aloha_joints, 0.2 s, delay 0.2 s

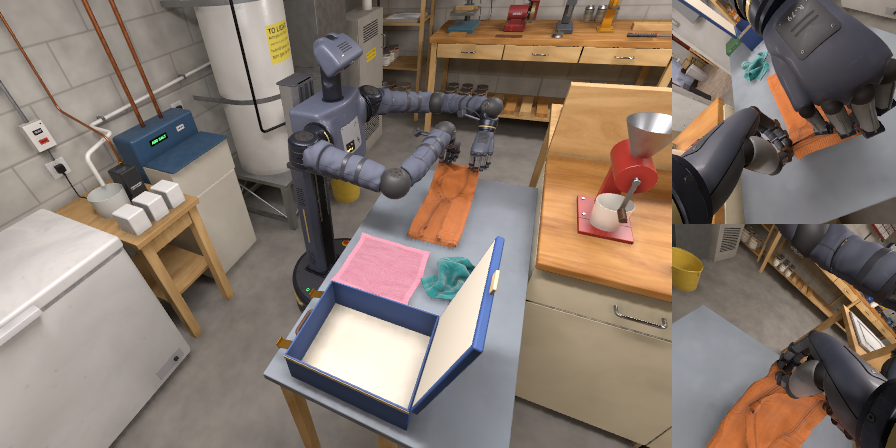R joints 82 3 -82 90 90 -57 -11, 417 200 117, -1 8 -100, -9 99 8, 2, tips 16 41 122, 21 57 124, 4 60 124, -13 55 121, -28 58 109. L joints 71 49 -60 91 102 -82 -47, 535 210 118, -1 7 -100, -9 99 7, 2, tips 16 -40 122, 21 -56 124, 4 -58 124, -13 -54 121, -27 -56 109. Torso joints 610. Base. Camera 749 -1030 854, -45 62 -64, 85 53 -9
[1.236, 0.862, -1.051, 1.582, 1.778, -1.434, -0.817, 0.02, 0.016, -0.040, 0.122, 0.021, -0.056, 0.124, 0.004, -0.058, 0.124, -0.013, -0.054, 0.121, -0.027, -0.056, 0.109, 1.430, 0.056, -1.432, 1.566, 1.563, -0.988, -0.199, 0.02, 0.016, 0.041, 0.122, 0.021, 0.057, 0.124, 0.004, 0.060, 0.124, -0.013, 0.055, 0.121, -0.028, 0.058, 0.109, 0.610, 0.000, 0.000, 0.000]

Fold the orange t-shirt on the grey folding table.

[1.314, 0.782, -1.066, 1.583, 1.741, -1.490, -0.710, 0.00, 0.016, -0.042, 0.122, 0.021, -0.055, 0.123, 0.004, -0.057, 0.124, -0.013, -0.054, 0.121, -0.027, -0.056, 0.109, 1.445, 0.148, -1.375, 1.648, 1.606, -1.015, -0.208, 0.01, 0.016, 0.042, 0.122, 0.021, 0.057, 0.124, 0.004, 0.060, 0.125, -0.013, 0.055, 0.121, -0.028, 0.058, 0.109, 0.610, 0.000, 0.000, 0.000]
